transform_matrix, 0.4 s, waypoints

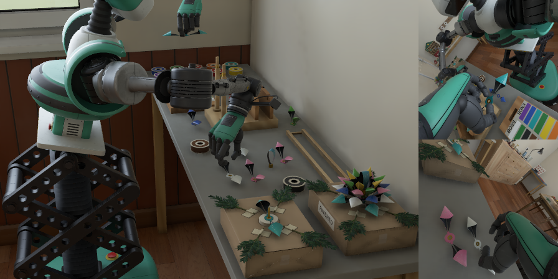R 400 -290 38, -3 -2 -100, -75 -66 3, 15, tips 17 25 106, 17 68 107, 7 43 74, -10 40 66, -22 39 59. L 388 240 258, -1 -2 -100, 45 89 -3, 7, tips 18 -31 106, 18 -62 109, 7 -45 64, -10 -41 58, -22 -41 52. Base. Camera 14 -1685 774, 21 88 -42, 97 -23 0
right matrix: 0.662 -0.749 -0.027 0.400 -0.750 -0.661 -0.021 -0.290 -0.002 0.034 -0.999 0.038; gripper: 0.015; thumb: 0.017 0.025 0.106; index: 0.017 0.068 0.107; middle: 0.007 0.043 0.074; ring: -0.010 0.040 0.066; little: -0.022 0.039 0.059
left matrix: -0.893 0.451 -0.007 0.388 0.451 0.892 -0.025 0.240 -0.005 -0.025 -1.000 0.258; gripper: 0.007; thumb: 0.018 -0.031 0.106; index: 0.018 -0.062 0.109; middle: 0.007 -0.045 0.064; ring: -0.010 -0.041 0.058; little: -0.022 -0.041 0.052
base: 0.000 0.000 0.000

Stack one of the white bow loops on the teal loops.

right matrix: 0.653 -0.757 -0.027 0.403 -0.757 -0.653 -0.021 -0.292 -0.002 0.034 -0.999 -0.005; thumb: 0.017 0.026 0.106; middle: 0.007 0.044 0.073; little: -0.021 0.040 0.059
left matrix: -0.893 0.451 -0.006 0.387 0.451 0.892 -0.025 0.240 -0.005 -0.025 -1.000 0.258; gripper: 0.000; thumb: 0.018 -0.033 0.106; index: 0.019 -0.057 0.106; ring: -0.010 -0.042 0.057; little: -0.021 -0.040 0.053
